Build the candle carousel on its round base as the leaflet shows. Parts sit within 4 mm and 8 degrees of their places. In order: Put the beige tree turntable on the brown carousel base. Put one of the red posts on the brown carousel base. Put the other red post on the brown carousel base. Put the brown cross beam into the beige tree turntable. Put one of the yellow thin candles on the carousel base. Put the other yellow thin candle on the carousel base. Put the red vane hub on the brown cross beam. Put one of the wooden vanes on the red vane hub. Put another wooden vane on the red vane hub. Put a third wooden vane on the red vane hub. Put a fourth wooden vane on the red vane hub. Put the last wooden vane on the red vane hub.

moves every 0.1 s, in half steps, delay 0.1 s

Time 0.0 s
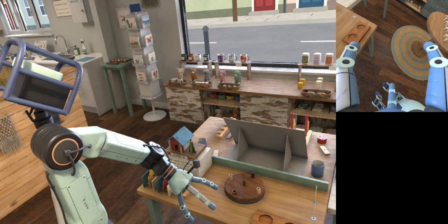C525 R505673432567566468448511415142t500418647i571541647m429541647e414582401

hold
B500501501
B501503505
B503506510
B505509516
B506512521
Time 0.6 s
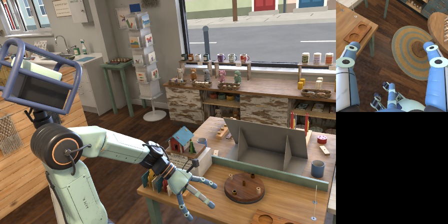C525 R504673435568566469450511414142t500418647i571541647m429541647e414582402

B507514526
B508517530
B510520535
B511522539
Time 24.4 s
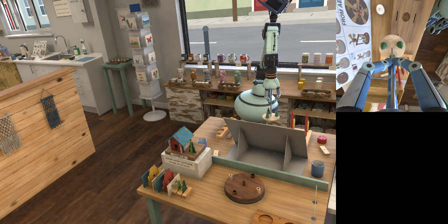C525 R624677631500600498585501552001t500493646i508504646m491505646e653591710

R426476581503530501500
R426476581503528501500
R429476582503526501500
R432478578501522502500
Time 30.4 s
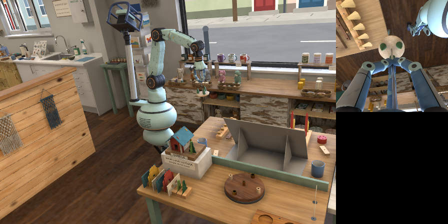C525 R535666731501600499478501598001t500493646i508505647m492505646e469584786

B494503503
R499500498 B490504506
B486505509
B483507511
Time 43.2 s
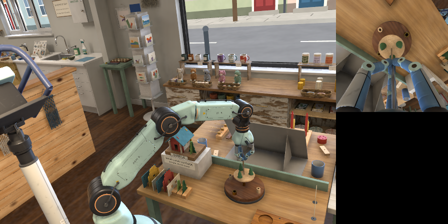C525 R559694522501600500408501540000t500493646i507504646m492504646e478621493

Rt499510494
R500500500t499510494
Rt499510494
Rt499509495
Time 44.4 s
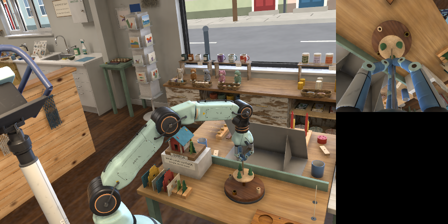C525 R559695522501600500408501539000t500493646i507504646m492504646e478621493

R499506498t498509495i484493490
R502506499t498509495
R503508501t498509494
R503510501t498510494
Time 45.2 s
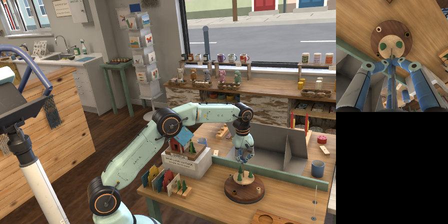C525 R559699522500600501408500540000t500493645i507504646m492504646e479622493

R500510500t498509495
R500508500t498509495m517492489
R500508500t498509495
R500510500t498509495
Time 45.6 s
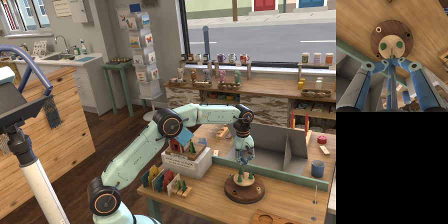C525 R559701522500600501408500540000t500493645i507504646m492504646e479623493

R500508500t498509495
R500504500t498509495
Rt498509495
Rt498509495
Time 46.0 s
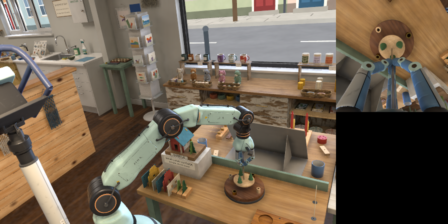C525 R559703522500600501408500540000t500493645i507504646m492504646e479623493

Rt498509495
R500500500t499507496i488495493m513494492
Rt500502499i496498498m505498498
Rt500499500i501501500m499500500
Rt500497500i503502500m497502500
Rt500495500i504503500m496502500
Rt500491500i507505500m493504500
Ri506503500m495503500
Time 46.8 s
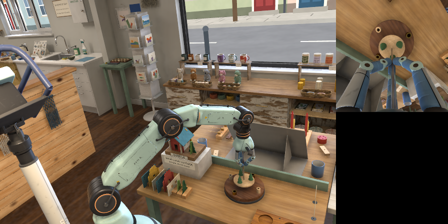C525 R559703522500600501408500540005t500490646i510505646m490506646e479623493

Rt500496501i504502500
hold
hold
R500486500
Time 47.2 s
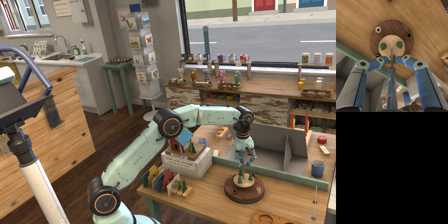C525 R559703522500600501408500540020t500482647i516509646m484509646e479623493

R500470500
R500454500
R500444500
R500438500
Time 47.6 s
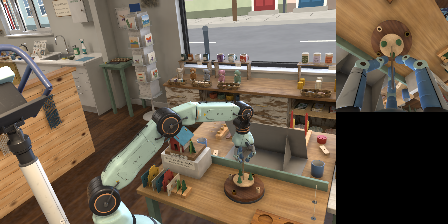C525 R559695522500600501408500540020t500483647i516509646m484509646e479622493

R500438500499500503500
R500438500
R496438502500498500500t500495500i504502500m496503501
R484438509504496498500
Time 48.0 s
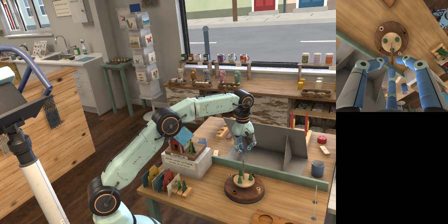C525 R559681522500600500408500540020t500482647i516509646m484509646e478621492

R466438522507494495500
R441448539511490491500m499501500
R418462552515486489500
R405476557517484488500
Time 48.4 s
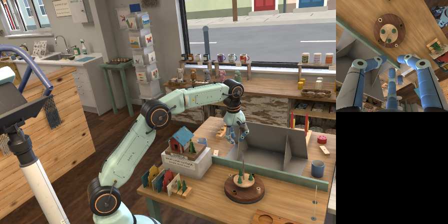C525 R550669529505600507406502534029t500478647i520511646m481511647e469611492

R402488561518482486500
R403496563519482483500
R401500564519480483500
R400502562518480481500
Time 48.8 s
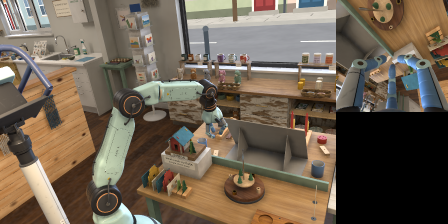C525 R529667543515597521403510522029t500478647i520511647m481511647e446595490

R402506561517480479500
R404508560517482479500
R402510561518484481500
R404510560516484482500
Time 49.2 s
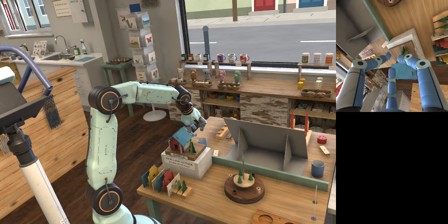C525 R507668556525590536403523510029t500478647i520511647m481511647e426587487

R408510558512486484500
R419510554510490487500
R434510543507492490500
R455508531504494494500
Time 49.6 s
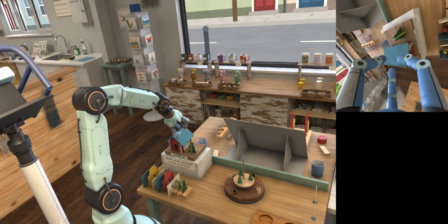C525 R488670569532583546406534504029t500478647i520511647m481511647e414585483

R471504519
R487500510502498499500
R496500502
hold
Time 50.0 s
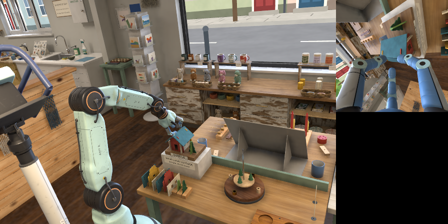C525 R483671572533581548407536502029t500478647i520511647m481511647e411584483

hold
B501500499
B506501494
B515504485
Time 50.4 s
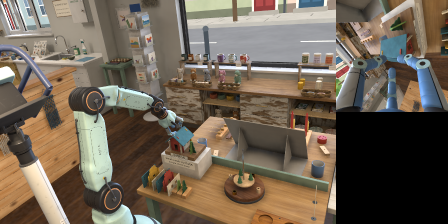C525 R483671572533581548407536502029t500478647i520511647m481511647e411584483

B526507474
B536510464
B544511456
B552513448
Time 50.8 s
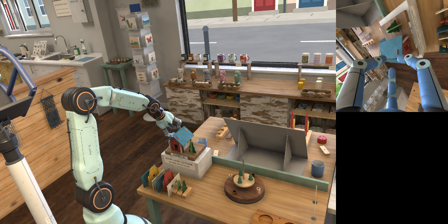C525 R480671569537581546407536510029t500478647i520511647m481511647e402584486

B558514442
B562514437
B564514435
B565515434
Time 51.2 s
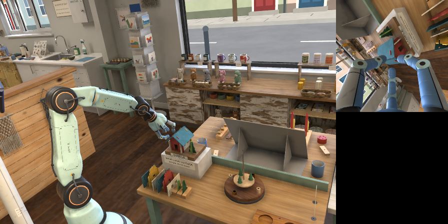C525 R473671563544581538411536527029t500478647i520511647m481511647e383584495

B563514436
B560514440
B555513445
B547511452
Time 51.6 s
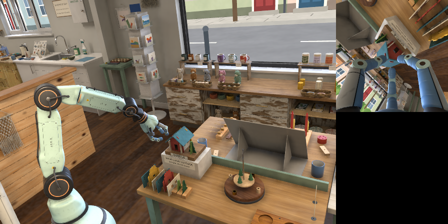C525 R465671560551581529417536543029t500478647i520511647m481511647e363584509

B539510459
B530508469
B520505480
B510502490
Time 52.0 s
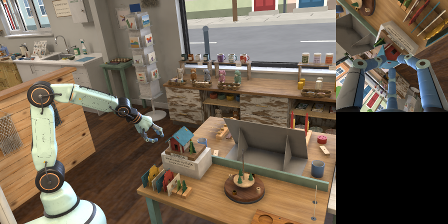C525 R460671558554581523423536552029t500478647i520511647m481511647e352584521

hold
B503499499
B507499497
B511498494
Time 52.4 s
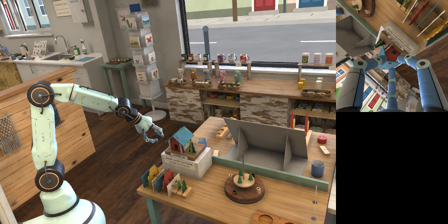C525 R461671557554581523424536553029t500478647i520511647m481511647e350584523

B515497493
B519496491
B522495489
B525494488
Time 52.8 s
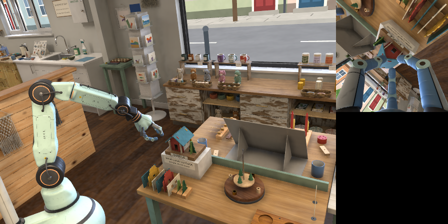C525 R460671561554581521425536555029t500478647i520511647m481511647e350584529

B528493487
B531492485
B534491483
B537491481
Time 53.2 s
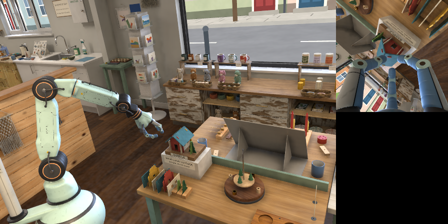C525 R460671569555581519427536558029t500478647i520511647m481511647e348584541

B541490480
B544489478
B546488477
B548488476
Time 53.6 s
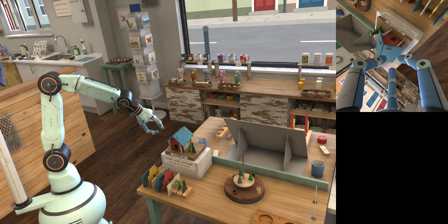C525 R461671580556581515431536563029t500478647i520511647m481511647e348584557

B551487475
B554486473
B557486472
B559485471
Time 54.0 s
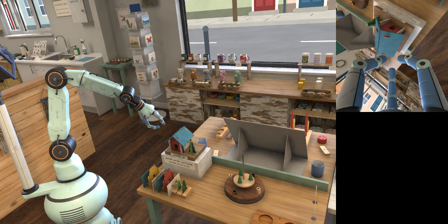C525 R463671593557581511436536568029t500478647i520511647m481511647e348584579

B560484470
B562483469
B564483469
B566483468
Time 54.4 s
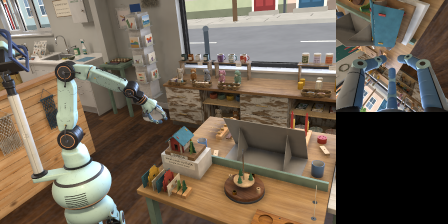C525 R466671608558581505443536574029t500478647i520511647m481511647e351584604

B567483467
B568482466
B570481465
B570481465
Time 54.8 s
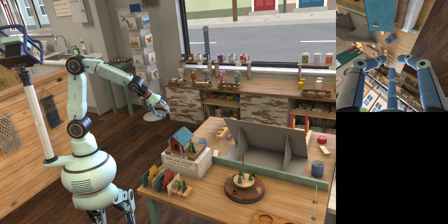C525 R472671624559581499451536579029t500478647i520511647m481511647e356584632

B571481464
B572481464
B573481464
B573481464
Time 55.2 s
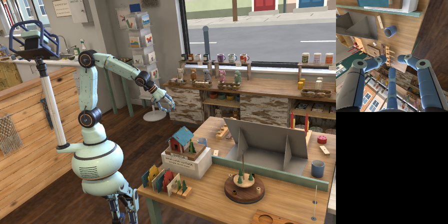C525 R478671639558581494458536583029t500478647i520511647m481511647e366584661

B573481464
B574480463
B573481464
B573481464
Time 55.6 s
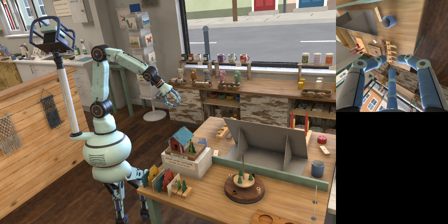C525 R489671657557581487469536588029t500478647i520511647m481511647e378584690

B572481464
B571481464
B572481464
B570481465
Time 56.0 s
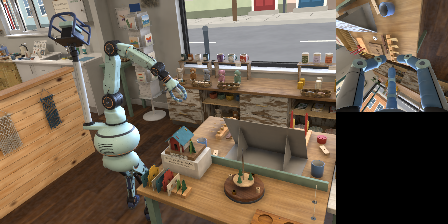C525 R500671672555581480479536591029t500478647i520511647m481511647e394584717

B569481466
B568482466
B567483467
B565484468
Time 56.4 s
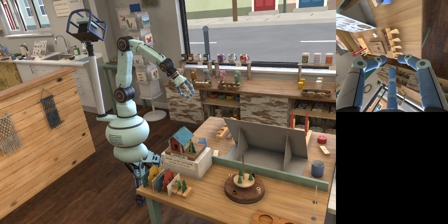C525 R513671685553581475489536593029t500478647i520511647m481511647e411584741

B563484469
B561484470
B559484471
B557485471
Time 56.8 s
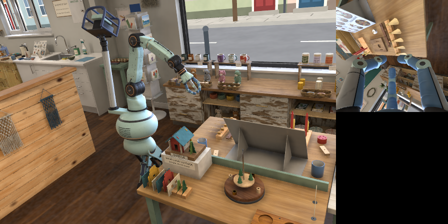C525 R524671695550581470497536593029t500478647i520511647m481511647e429584761

B555486473
B552487474
B550487475
B547488477
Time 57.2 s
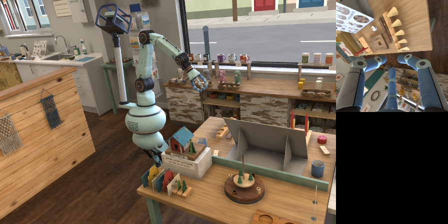C525 R536671703547581466505536593029t500478647i520511647m481511647e447584777

B545489478
B542490480
B539490481
B536491482
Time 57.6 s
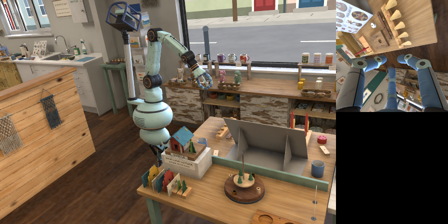C525 R545671709545581463511536593029t500478647i520511647m481511647e462584789

B532492483
B529493486
B526494487
B523495489
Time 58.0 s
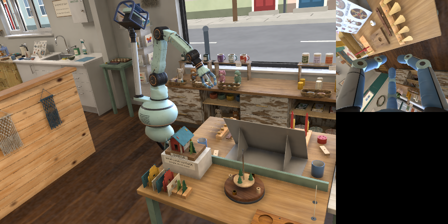C525 R552671713543581461516536592029t500478647i520511647m481511647e473584797

B520495490
B516496492
B512497494
B509498496
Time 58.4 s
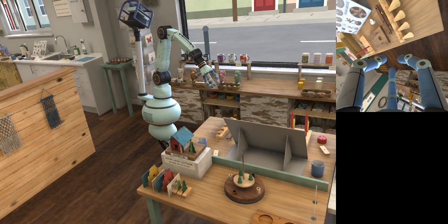C525 R557671715542581459518536591029t500478647i520511647m481511647e480584801

B506499497
hold
hold
hold
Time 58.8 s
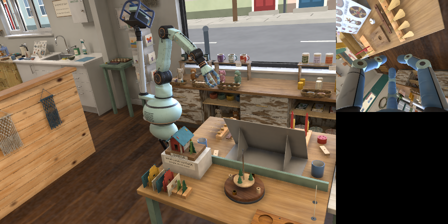C525 R558671716542581459519536591029t500478647i520511647m481511647e483584803

hold
hold
hold
B503499497
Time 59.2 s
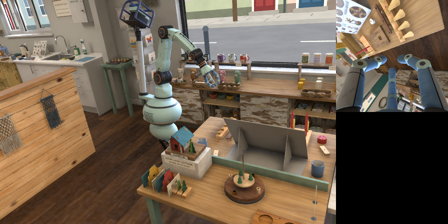C525 R558671715542581459519536591029t500478647i520511647m481511647e482584803

B508496491
B515492483
B521489477
B527486471
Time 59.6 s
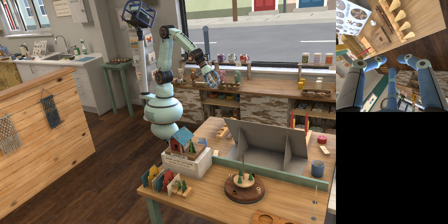C525 R558671714540581458522536591029t500478647i520511647m481511647e486584803

B532483465
B537480459
B542477453
B546475448
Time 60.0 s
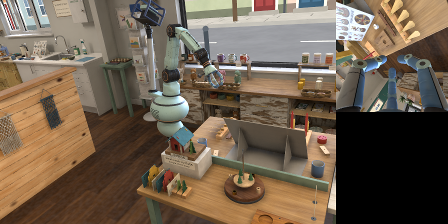C525 R562671709536581454531536588029t500478647i520511647m481511647e499584806

B550472444
B553470440
B556468437
B558467434
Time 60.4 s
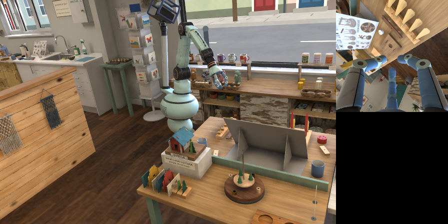C525 R567671701528581449545536582029t500478647i520511647m481511647e521584806

B560465432
B562464430
B562465430
B563464428
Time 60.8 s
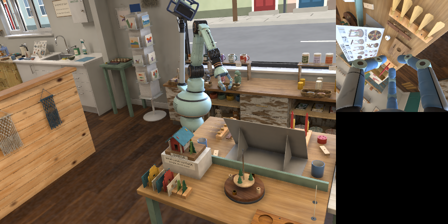C525 R572671688515581444563536569029t500478647i520511647m481511647e548584802

B562464429
B561465431
B560466432
B558467434
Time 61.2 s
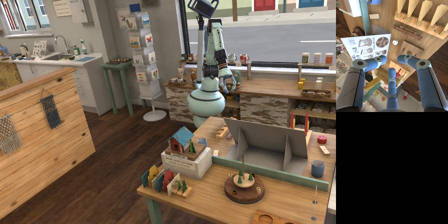C525 R573671676503581442576536554029t500478647i520511647m481511647e574584792

B555468437
B553470440
B550473445
B546475449
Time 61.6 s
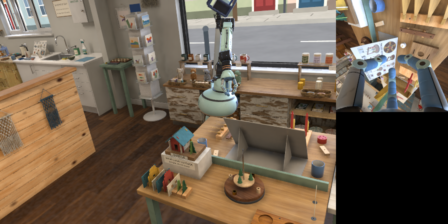C525 R572671666493581442584536541029t500478647i520511647m481511647e596584778

B542477453
B536480459
B531483466
B526487471
